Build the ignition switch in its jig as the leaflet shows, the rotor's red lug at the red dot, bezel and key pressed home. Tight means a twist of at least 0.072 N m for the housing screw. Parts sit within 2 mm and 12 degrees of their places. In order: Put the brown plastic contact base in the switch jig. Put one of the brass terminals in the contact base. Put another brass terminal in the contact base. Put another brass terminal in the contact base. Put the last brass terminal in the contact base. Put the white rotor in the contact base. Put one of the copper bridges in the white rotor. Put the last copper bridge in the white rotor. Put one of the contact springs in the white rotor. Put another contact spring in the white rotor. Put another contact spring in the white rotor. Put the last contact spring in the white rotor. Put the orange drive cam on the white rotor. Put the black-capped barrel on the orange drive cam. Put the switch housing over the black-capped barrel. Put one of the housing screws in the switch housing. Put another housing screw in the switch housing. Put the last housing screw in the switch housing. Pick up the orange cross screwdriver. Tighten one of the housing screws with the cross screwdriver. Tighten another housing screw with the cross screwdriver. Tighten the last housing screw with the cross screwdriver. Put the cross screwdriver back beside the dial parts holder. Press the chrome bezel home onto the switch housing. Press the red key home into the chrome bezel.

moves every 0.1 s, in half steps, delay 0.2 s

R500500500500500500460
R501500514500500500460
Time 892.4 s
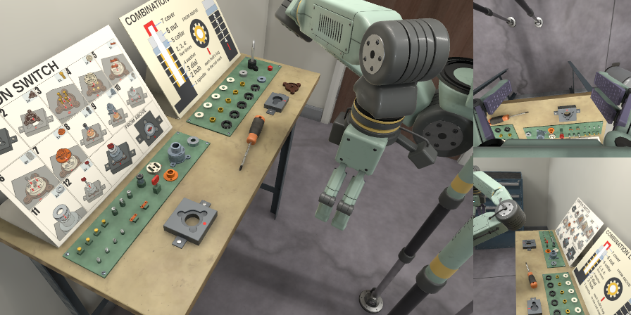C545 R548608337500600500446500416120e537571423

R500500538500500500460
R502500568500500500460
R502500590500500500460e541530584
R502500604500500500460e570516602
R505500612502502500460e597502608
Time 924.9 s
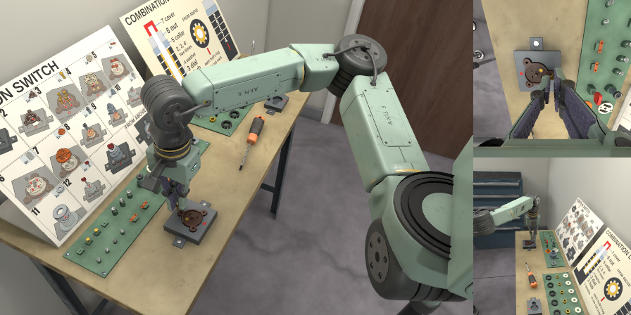C545 R478645360499600500409499542005e561586396

R504506500
hold
hold
R500502500
R500504500
R500506500
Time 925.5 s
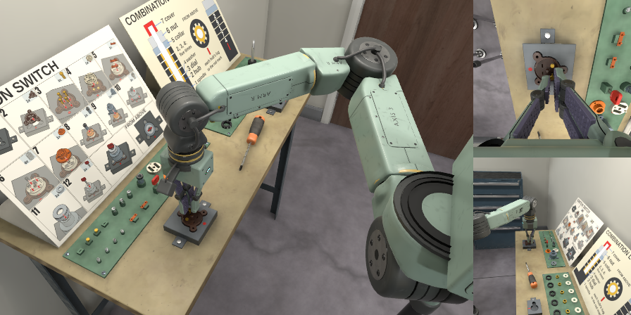C545 R482648360500600500409500542005e565587397

R500506500
R500506500
R500506500
R500504500
R500504500
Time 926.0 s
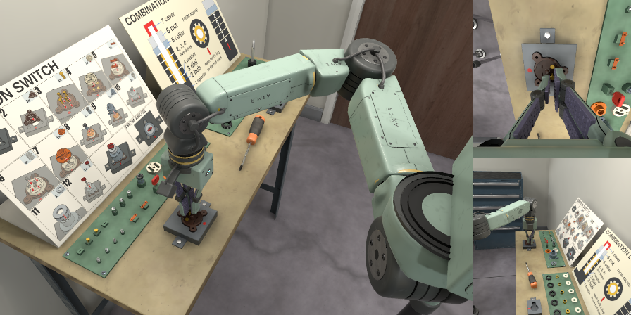C545 R482649360500600500409500542005e565588397

R500506500
R500506500
R500504500
hold
hold
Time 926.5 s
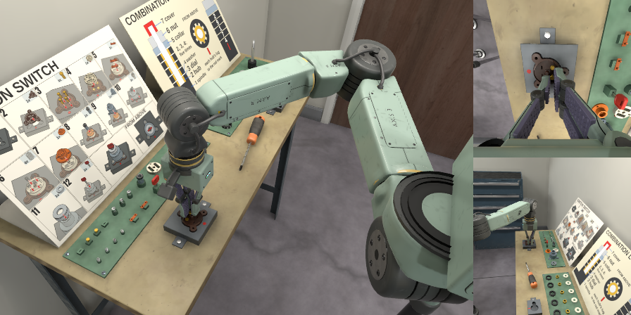C545 R482650360500600500409500542005e565589397

R500500500
R500498500502500500510
R500498500502500500506
R500498500500500500500
hold
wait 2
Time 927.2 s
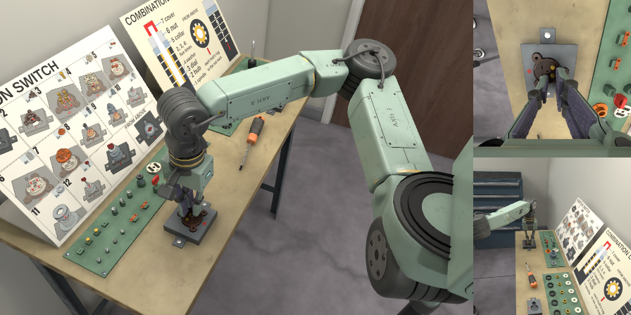C545 R482650360500600500409500542012e565588397

R500488500
R496476498
R477466491
R453468481500500500503
R422478471
R404492464
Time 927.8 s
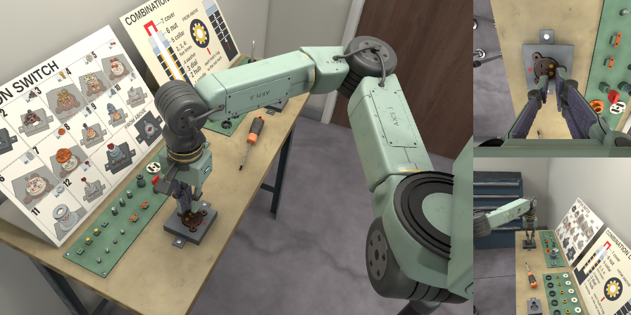C545 R480646360500600500409500542012e563586396

R391500459
R391500459500502500500
R389500457
R391502461
R395508460
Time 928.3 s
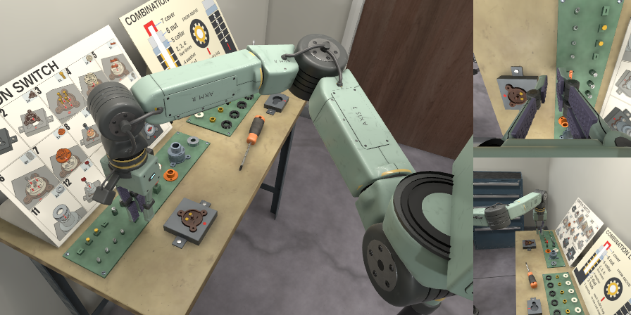C545 R456643350501600500409501542015e537584390

R408518468
R437528478
R465536488
R488526497
hold
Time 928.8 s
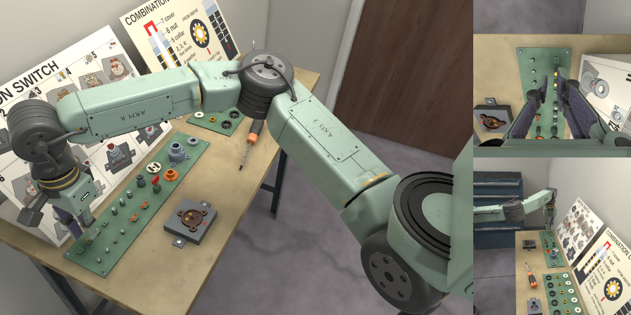C545 R432646342501600500409501542015e514587379

R500500500
hold
R500502500
R500508500
R502512500
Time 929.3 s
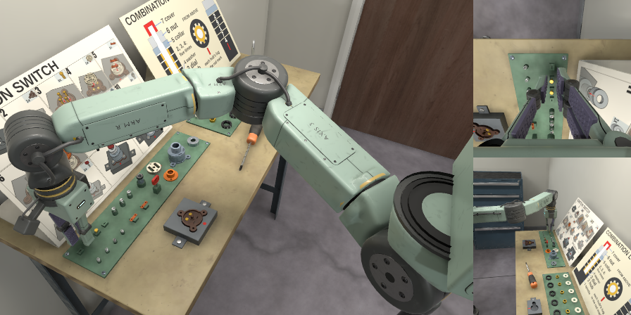C545 R431649341500600500409500542015e513589379

R500514500
R500512500
R500508500
R500506500
hold
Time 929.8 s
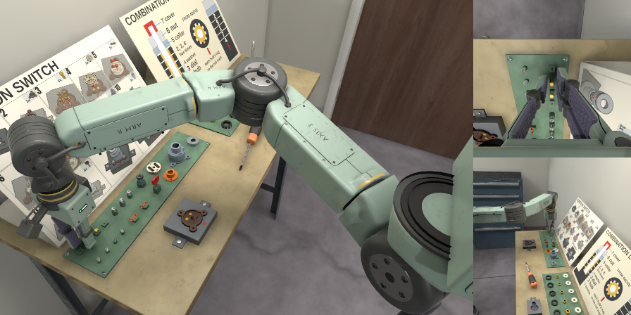C545 R431652341500600500409500542015e513590379

hold
hold
R500498500500500500485
hold
R500500500
hold
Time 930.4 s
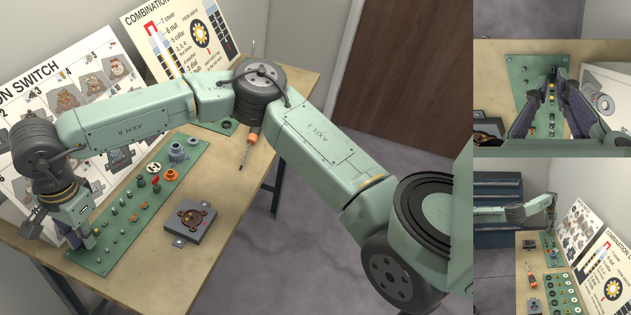C545 R431653341500600500409500542014e513590379

hold
hold
hold
hold
hold
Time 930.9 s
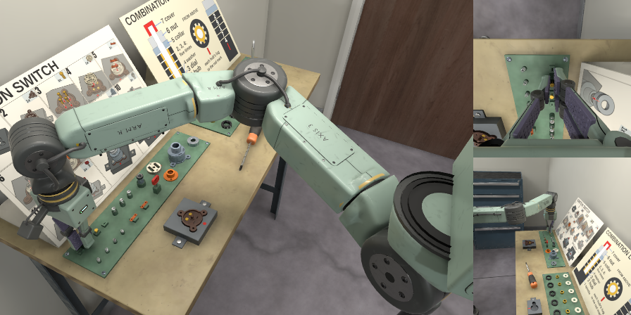C545 R431652341500600500409500542005e513590379

hold
R500488500
R502476500
R514462503
R531456508
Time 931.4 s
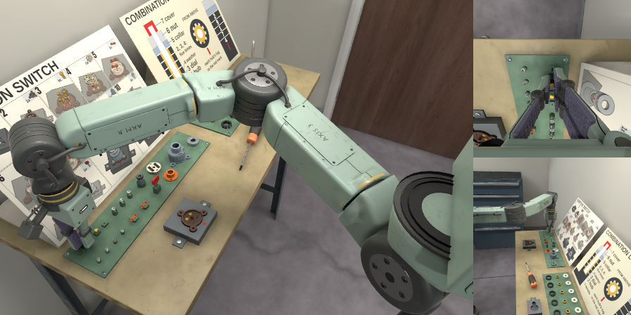C545 R431652341500600500409500542005e513590379

R559466516
R582482523
R594496526
R600500526
R602500526
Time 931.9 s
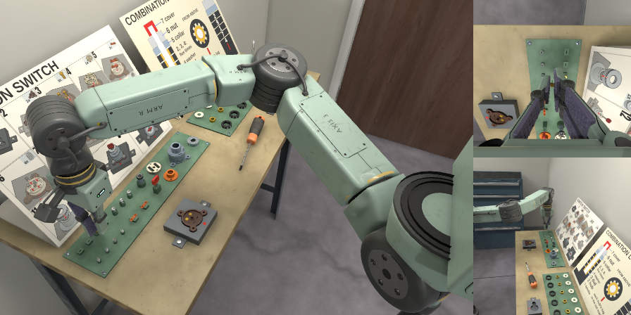C545 R442644344500600500409499542005e523585384

R600500528
R600500528500498498500
R598502526
R588506523
R577510521
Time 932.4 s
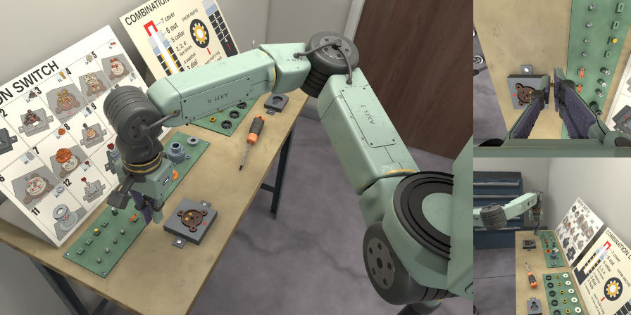C545 R467643351499600500409499542005e547584393

R553518515
R531524508
R512520503
R502508502500500500500
R500500500
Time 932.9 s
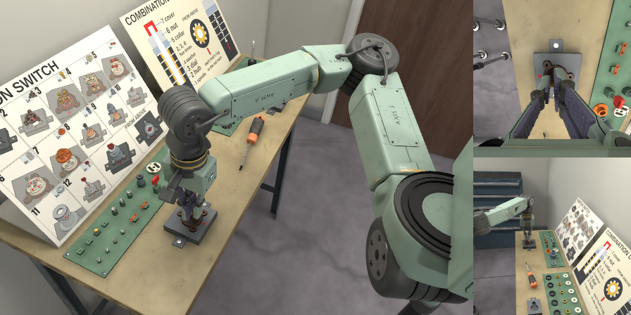C545 R484647355500600500409500542005e565586396

R500500500
hold
R500504500
R500506500500502500500
R500506500
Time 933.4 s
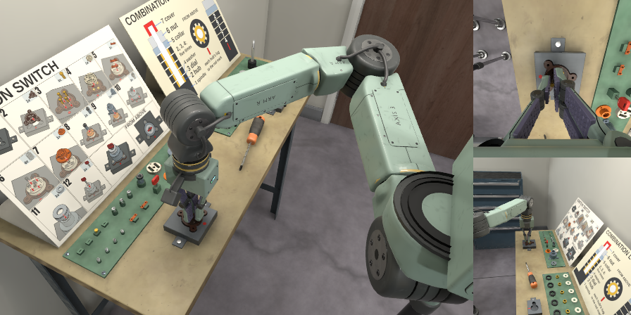C545 R484648355500600500409500542005e565586396

R500504500
R500504500
R500506500
R500506500
R500506500
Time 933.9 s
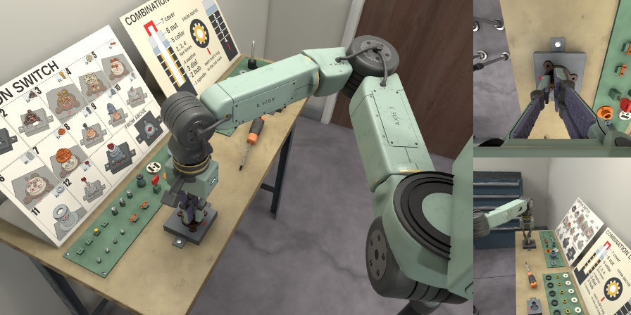C545 R484649355500600500409500542005e565587396

R500504500
R500504500
hold
R500502500
hold
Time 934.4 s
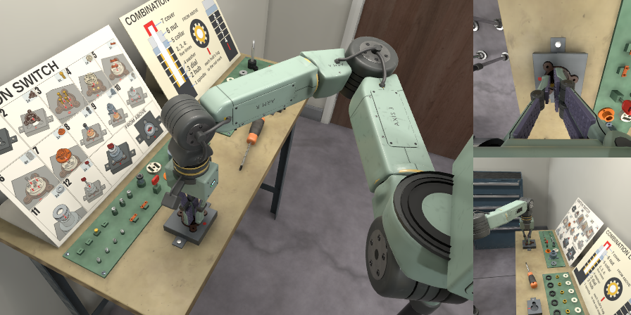C545 R484650355500600500409500542005e565587396

hold
R500500500
R500498500500500500510
R500498500500500500506
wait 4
R500488500
R496476500
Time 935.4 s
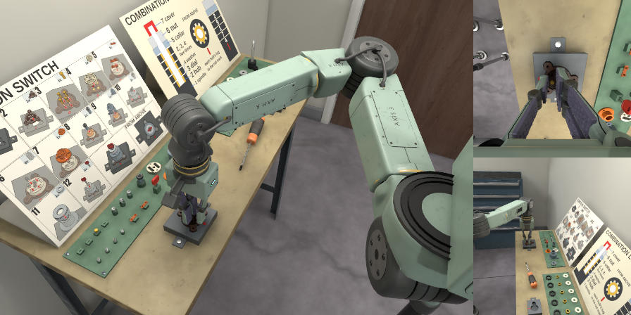C545 R484650355500600500409500542012e565587396

R478468497
R456466495500500500503
R425478491
R403490488
R391500487
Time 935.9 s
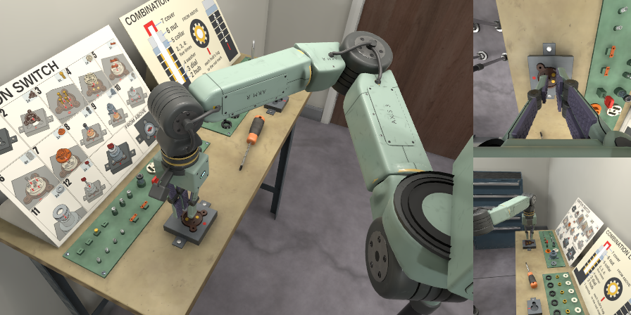C545 R478643355500600500409500542014e561584396

R391500487
R393500487
R393502487
R397510488
R413518489
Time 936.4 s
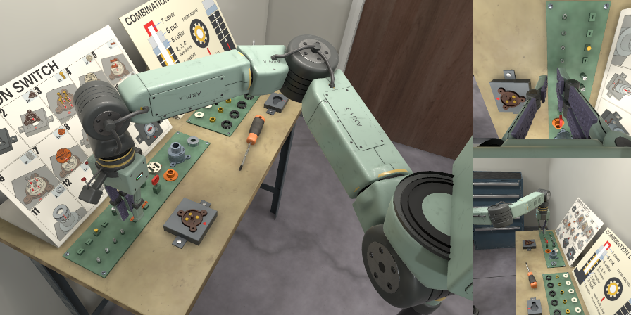C545 R451643351501600500409501542015e535584390

R441528494
R468534498
R488524501
hold
hold
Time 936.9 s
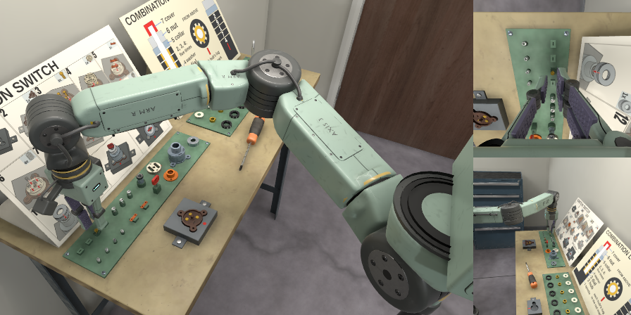C545 R435649349501600500409501542015e519588383

hold
R502506500
R504512498
R504516498
R500514500
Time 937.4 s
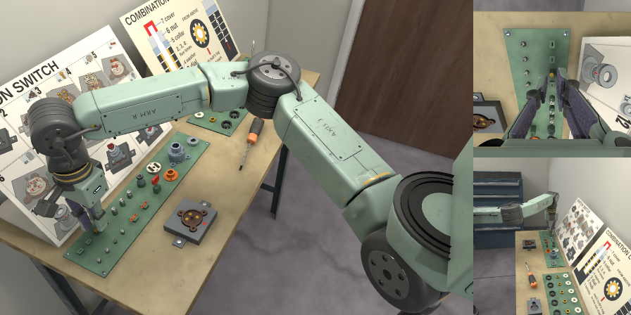C545 R435650349500600500409500542015e519589383

R500508500
R500504500
R500502500
hold
hold
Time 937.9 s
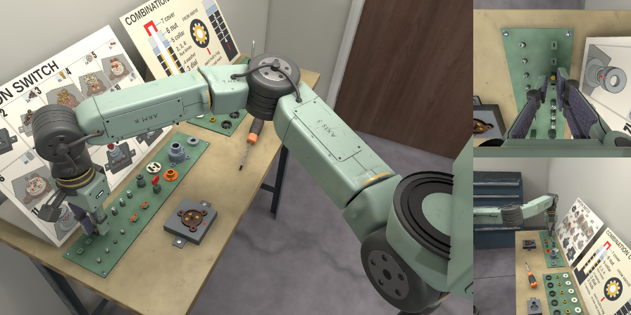C545 R435652349500600500409500542015e519590383

hold
R500500500500502500485
hold
R500500500500500500500
hold
hold
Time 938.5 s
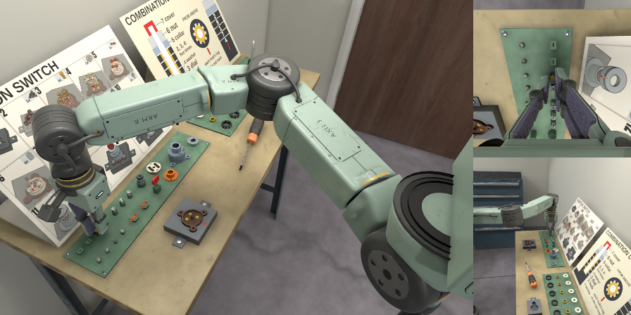C545 R435653349500600500410500543007e519590383

hold
hold
hold
hold
hold
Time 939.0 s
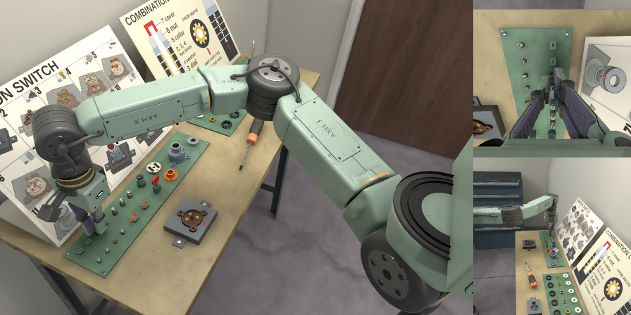C545 R435653349500600500410500543005e519590383

R502488500
R504474500
R518460501
R536456504
R567468508
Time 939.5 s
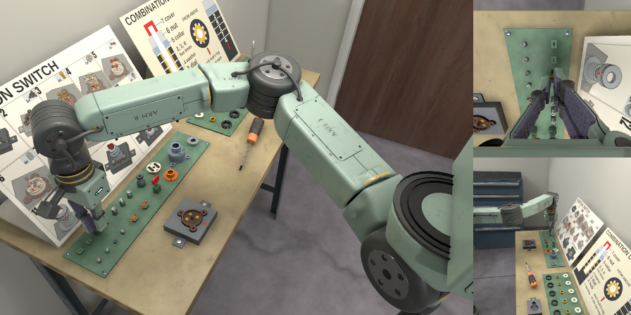C545 R436649349500600500410500543004e519589383

R591484512
R605496514
R607500513
R609502513
R609502513
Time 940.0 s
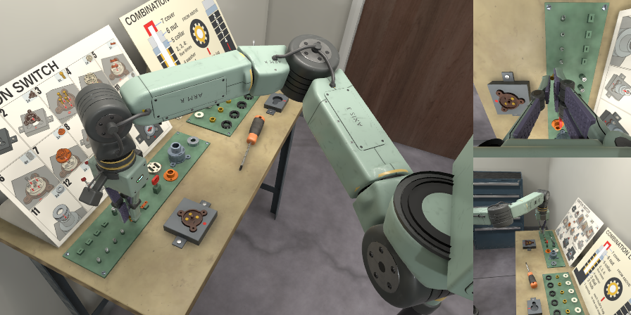C545 R456644352499600500410499543005e536584390

R601504512
R589508511500498498500
R561518508
R536526504
R514522501
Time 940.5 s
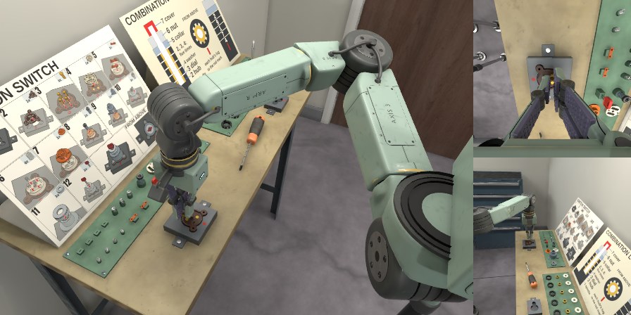C545 R481645355499600501409499542005e561584395

R504508500
hold
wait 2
R502504500
R502506500
R502506500
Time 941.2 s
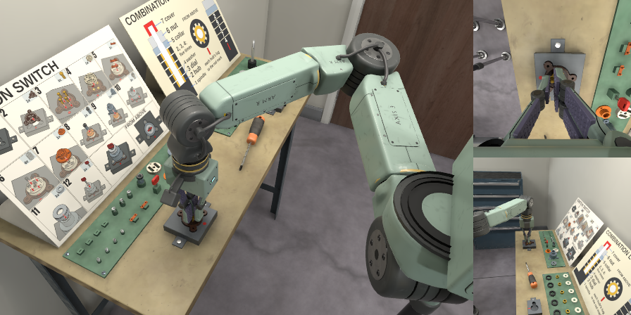C545 R484648355500600500409500542005e565585396

R500506502
R500506500
R500506500
R500504500
R500504500
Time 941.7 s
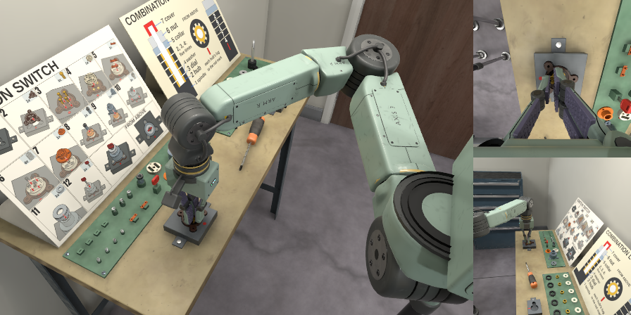C545 R485649355500600500409500542005e565586396

R500504500
R500506500
hold
hold
R500500500
R500498500500502500510
